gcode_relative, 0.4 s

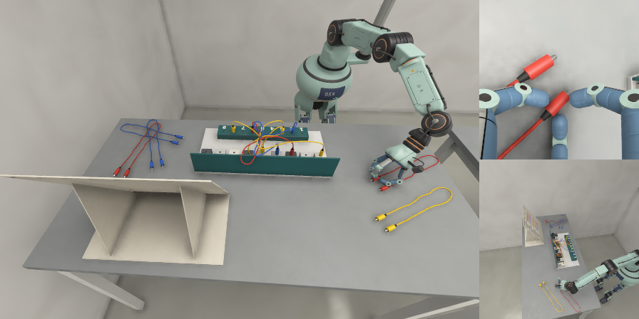R 716 -110 9, 19 -57 -80, -70 -65 29, 26, tips 0 -21 132, 18 11 132, -17 11 132. Base. Camera 1170 -647 688, -67 5 -74, 10 99 -2

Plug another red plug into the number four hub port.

G91 G1 X0.0 Y-0.4 Z-0.1 A0.0 B0.0 C0.0 S16.4
M100 (thumb) 0.0 5.8 0.0
M100 (index) -4.2 -3.1 -0.1
M100 (middle) 3.8 -3.1 -0.2
